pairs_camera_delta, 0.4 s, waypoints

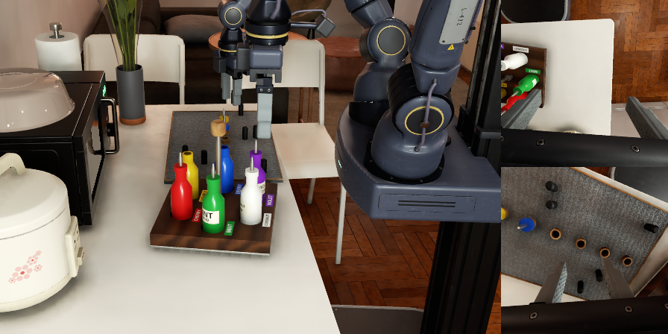R -51 -184 1654, -2 90 44, 51 38 -77, 46. L 22 -82 991, -2 90 44, -3 44 -90, 110. Base. Camera 1474, 2 -90 -44

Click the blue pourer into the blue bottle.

R: position x=-17 y=-6 z=+101 rotation rx=+0.1 ry=-0.3 rz=-0.2 | L: position x=+0 y=+0 z=+0 rotation rx=-0.1 ry=+0.0 rz=+0.0 | base forward=+0 left=+0 turn_left=+0.0
